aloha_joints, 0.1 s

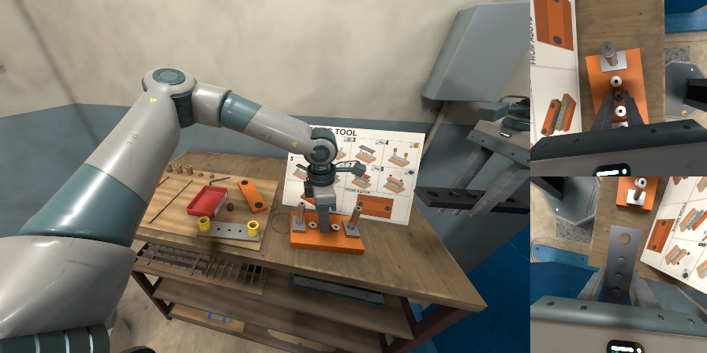R joints 117 46 -95 97 -70 102 -52, 590 -281 197, 0 0 -100, 97 25 0, 56. L joints 114 22 -111 111 -73 60 7, 543 2 45, 5 -20 -98, -97 -25 0, 23. Torso joints 579. Base. Head 22 33. Camera 140 33 463, 77 31 -55, 37 -93 0
[1.997, 0.379, -1.934, 1.929, -1.281, 1.056, 0.119, 0.18, 2.042, 0.794, -1.659, 1.687, -1.215, 1.774, -0.911, 0.44, 0.579, 0.000, 0.000, 0.000, 0.375, 0.583]

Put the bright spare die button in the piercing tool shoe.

[1.995, 0.379, -1.936, 1.932, -1.286, 1.052, 0.122, 0.00, 2.048, 0.792, -1.657, 1.683, -1.211, 1.780, -0.911, 0.36, 0.579, 0.000, 0.000, 0.000, 0.373, 0.584]
